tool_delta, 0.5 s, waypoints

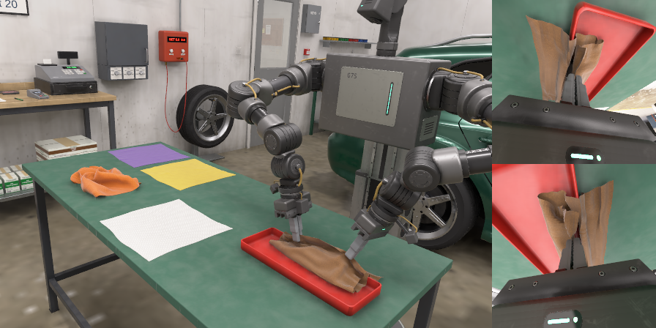R 175 534 984, 20 97 -15, 72 -4 69, 2. L 299 513 867, -40 91 12, -71 -22 -67, 2. Base. Camera 1389, 2 31 95, 100 -5 0

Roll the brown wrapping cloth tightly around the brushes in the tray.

R502515498526494493498 L506485512488502504498 B500500500
